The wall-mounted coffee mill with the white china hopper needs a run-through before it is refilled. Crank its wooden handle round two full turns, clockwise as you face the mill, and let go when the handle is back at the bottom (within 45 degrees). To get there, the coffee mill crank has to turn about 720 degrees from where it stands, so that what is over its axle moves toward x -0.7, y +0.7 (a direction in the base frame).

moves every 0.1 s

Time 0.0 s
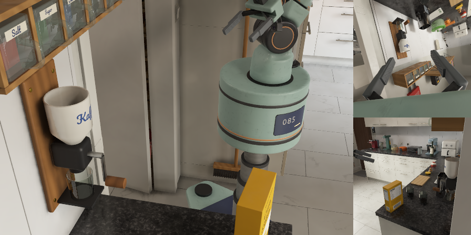C531 R535598505433544440565495424080e634542609

hold
R494497499499499502500
R484493496498497506500
R471488493497494511500
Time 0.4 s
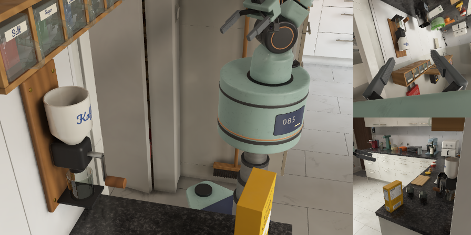C531 R532596504433540438567497426080e634542607

R459484490497491516500
R450482489497489518500
R446482491499487519500
R445485493502486518500
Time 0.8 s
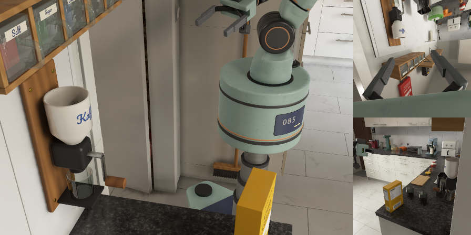C531 R517591501434527429574508434080e630541592

R445489497505485517500
R446494500507485515500e430476490
R448500501510484513500e422477504
R452507502513484511500
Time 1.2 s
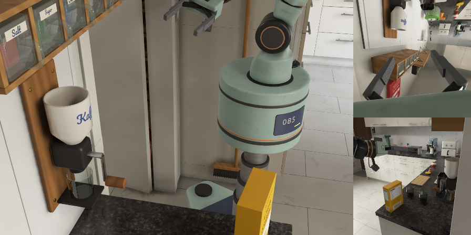C531 R498589500444521420582528450080e607533587

R455512502515484509500
R458518500516485507500
R461524497516486506500
R466530491517486506500e419505527
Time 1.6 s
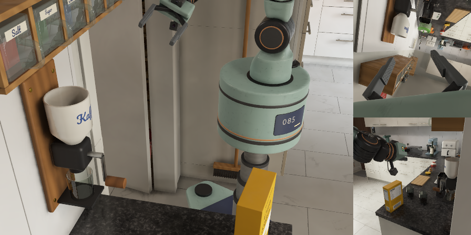C531 R481596500458534416586545476080e577529598

R471535486517486507500e423511520
R477539480517486508500
R481542476517486509500
R486542473517487510500
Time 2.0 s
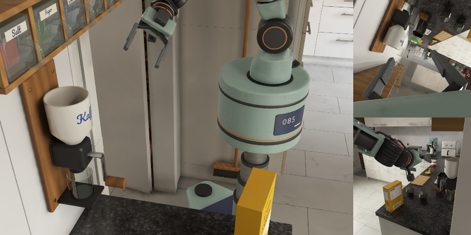C531 R472609493469548418583555501080e551534603

R490542470516488511500
R494541468516489513500
R497541467515489514500
R498538466515490515500
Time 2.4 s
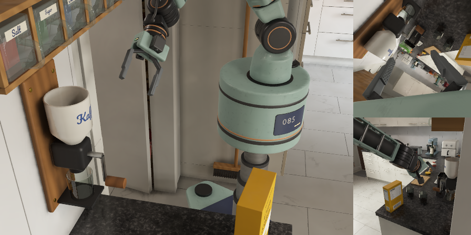C531 R470624482472559424572565524080e537541595

R499537466515491516500
R499535466515492516500
R500534467515493517500
R500531469514494516500
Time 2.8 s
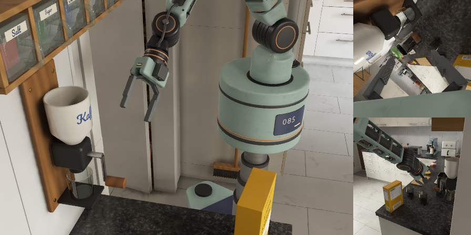C531 R469637469467566433555571543080e535545577

R500529471514494516500
R500527473514495515500
R500525474514496515500
R500524474514497515500
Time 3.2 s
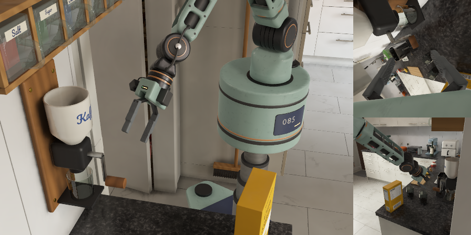C531 R469647460459570442539571559080e543550556

R499524474515497515500
R498525475515498515500
R497524477515498514500
R497521480514499513500
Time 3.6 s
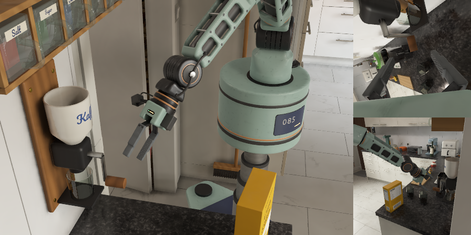C531 R468655451448572454525564572080e558561535

R496516486511500510500e536538458
R495512491508500507500e527531469
R496507496505500504500e515519483
hold
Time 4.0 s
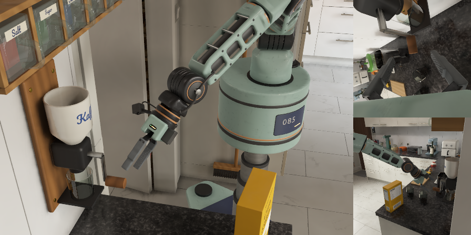C531 R467660447442572461519559579080e568572522

hold
hold
hold
R493509496500500500476
R486518491
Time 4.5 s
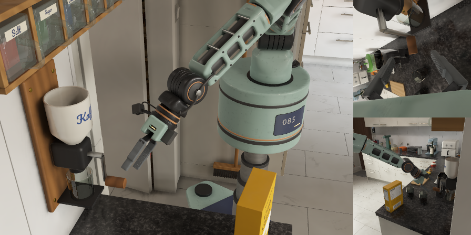C531 R466660447442572461519559579080e568573522

R477530485
R473534482499501500500
R474533483
R478528485
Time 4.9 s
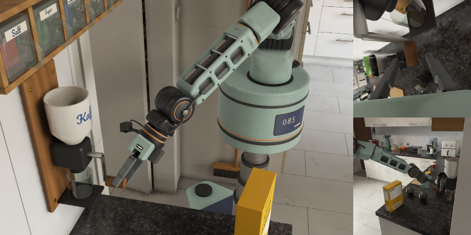C531 R458671442442572461520559578056e560585516

R483521488
R488514492
R493507496
hold
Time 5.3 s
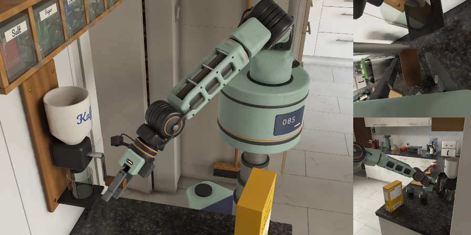C531 R453677438442571461520559578056e555593514

hold
R500499500500500500462
hold
hold
hold
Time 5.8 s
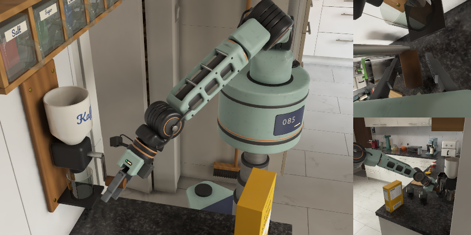C531 R452677438442571461520559578056e555593514

R501500501
hold
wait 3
R501499500500500500490
hold
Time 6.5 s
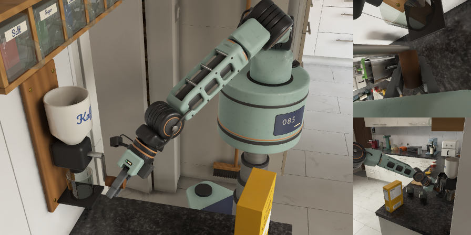C531 R453677438442571461520559578025e555593514

hold
hold
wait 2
R498499491499500501500
R495498480
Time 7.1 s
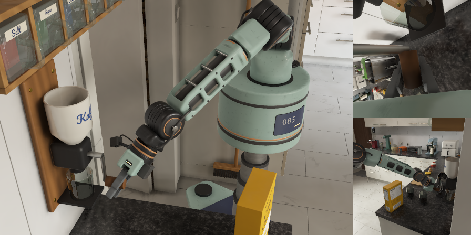C531 R452677438442571461520559578025e555593514

R492494466498500501500
R490487459498500500500
R490477460498500500500
R491468465498500500500
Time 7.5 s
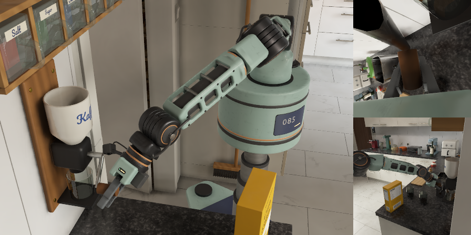C531 R449673424441569458519562576026e552604511

R493460475
R496453485
R499449499
R501445511
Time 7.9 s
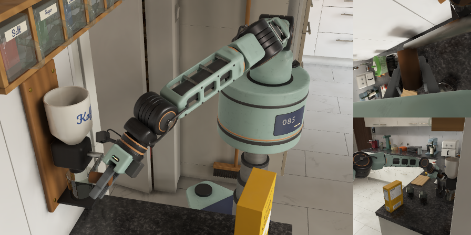C531 R448658419440568457518563575026e549606511

R504447524502500499500
R506452534
R509460544503501499500
R510469551503501499500
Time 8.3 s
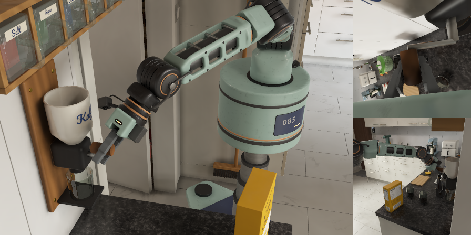C531 R451641429441569458518562576026e555589515

R512481556504501498500
R512492556505500498500
R512504555505500498500
R511514551505500498500
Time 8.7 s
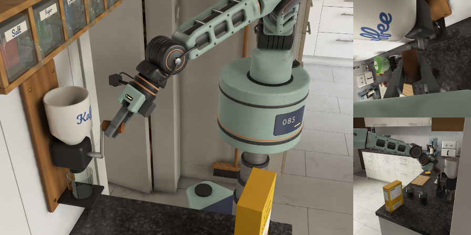C531 R455638447442571461519559579026e564573523

R509525544
R507535536504501499500
R504544525
R502550515
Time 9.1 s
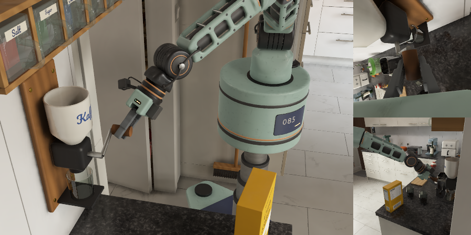C531 R458647457441572463519557580026e565566527

R499554502
R496555491501500499500
R493551480500500499500
R490547469499500499500
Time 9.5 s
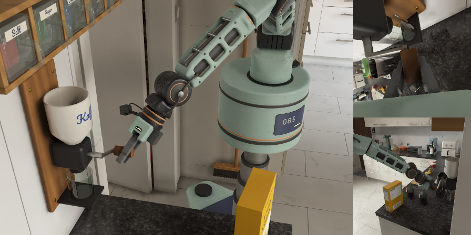C531 R457667455442572463519557580026e560574523

R488538459498500499500
R486529452497500500500
R485517449497500500500
R484507448497500500500
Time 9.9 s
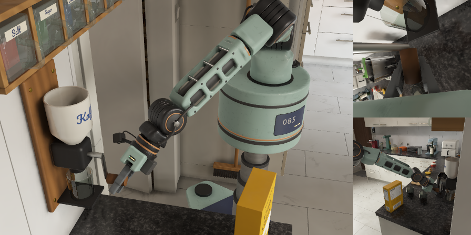C531 R453677438441571460519560578026e556590514

R485496451498500500500
R486488454498500500500
R487479460498500500500
R488470467
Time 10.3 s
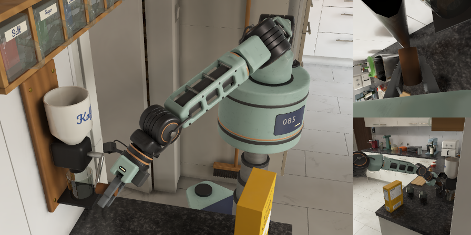C531 R450671423441569458519562576026e554605510

R491462478
R493455489500500500500
R496450502
R499447514e504464509
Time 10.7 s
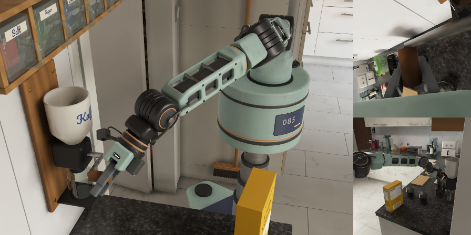C531 R449657419441568457518563575026e551605511

R503449526502501499500e512453512
R505453537503501499500e518447515
R508462547504500499500e523444518
R509472553504500498500
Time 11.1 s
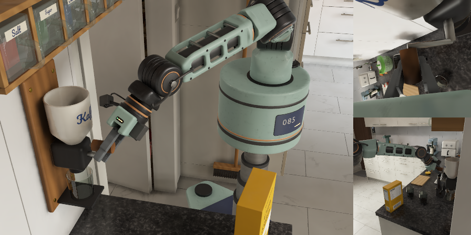C531 R451642428441569458518562576026e557589515

R510483557504500498500
R510495557504501498500
R510506554504501499500
R509516551505501499500
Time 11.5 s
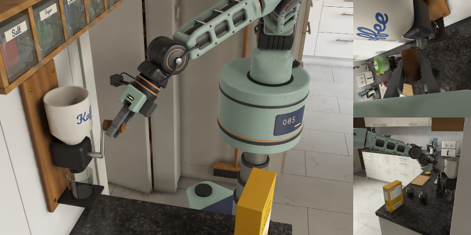C531 R456639447442571461519559579026e564572523

R507527543
R505537534504500498500
R503546523
R500551512
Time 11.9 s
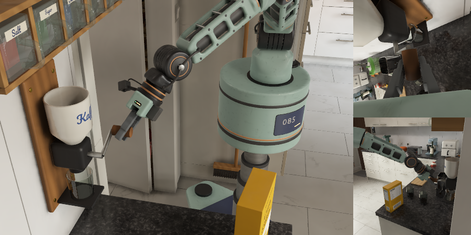C531 R458651458442573463519557580026e565567527

R497554500
R495554489501501500500
R492551476500501500500
R489545466499500500500
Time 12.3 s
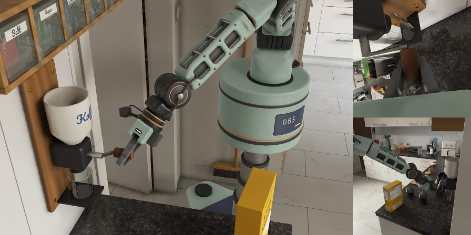C531 R457669454442573463520556580026e560575522

R488534460498500500500
R488523459498500500500
R489513464498500500500
R491506471498500500500
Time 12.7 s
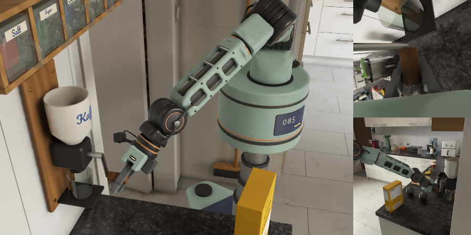C531 R454677440441571461519559579026e557590515

R493502483
hold
hold
hold
R497500500501500499520
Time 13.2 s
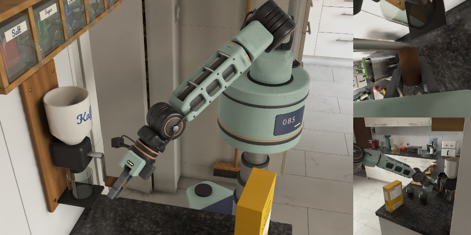C531 R453677437441570460519560578025e556594513

hold
hold
hold
hold
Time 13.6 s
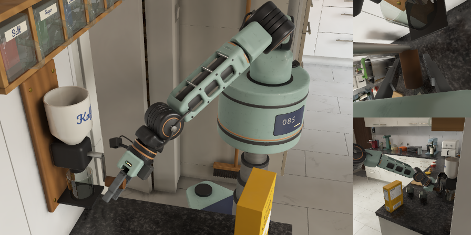C531 R452678437442571461519559578046e556595513

hold
R501498502500500500534
R506492505
R514483510
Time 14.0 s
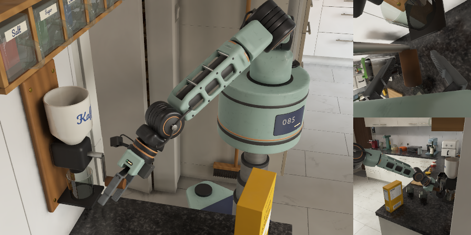C531 R453676438442571461519559578080e556594513

R524473514
R531468517
R535465518
R538465518
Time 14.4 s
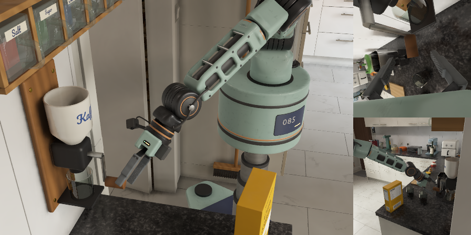C531 R465665443442571460519559578080e565581517

R539467517
R539470514
R534475512
R526481510
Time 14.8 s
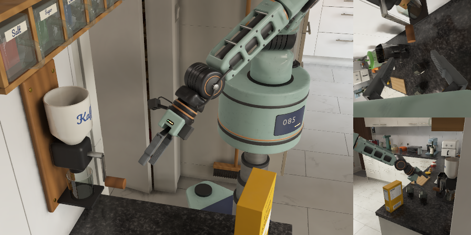C531 R477656447442571460519559578080e579570522

R514489506
R508496500
R504500498
R502500499
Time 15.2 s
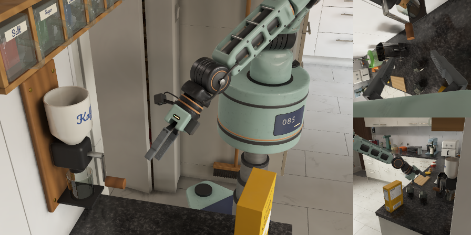C531 R480654449442571461519559578080e582568524

hold
R500499499
hold
R499499501
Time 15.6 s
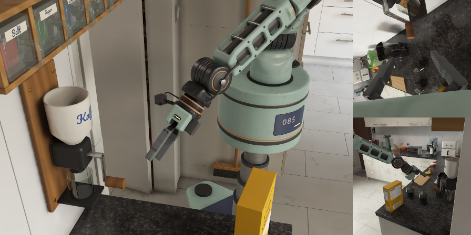C531 R481653448442571461519559578080e583568524

hold
hold
hold
hold
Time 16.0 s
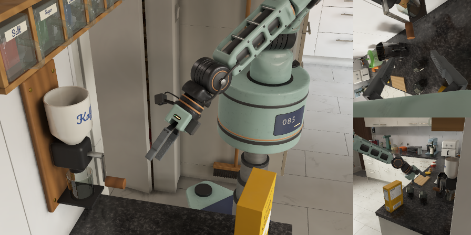C531 R481653448442571461519559578080e583568524

hold
hold
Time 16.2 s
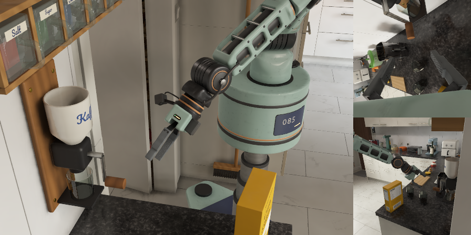C531 R481653448442571461519559578080e583568524

hold
R500500500
done
